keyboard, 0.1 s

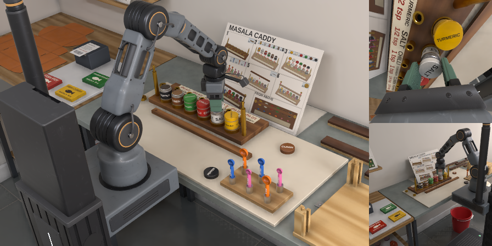R 22 984 1604, 0 100 1, -16 1 -99, 47. Base. Camera 1096, -5 55 83, 100 9 0

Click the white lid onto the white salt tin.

> f5 x9
